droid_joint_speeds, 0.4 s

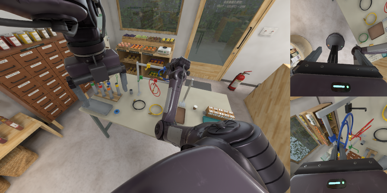R joints 32 1 40 105 7 -81 88, 587 -532 403, 74 -28 -62, -33 64 -69, 6. L joints 165 0 -122 97 -42 70 -163, 372 -59 572, 0 0 -100, 0 -100 0, 110. Torso joints 874. Camera 124 -45 786, 59 -37 -72, -53 -85 0

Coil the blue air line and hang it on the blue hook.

[0.15, 0.05, 0.15, -0.34, -0.11, 0.19, -0.05, 0.94, 0.01, 0.01, 0.00, 0.00, 0.00, 0.01, 0.00, 0.00, -0.002]
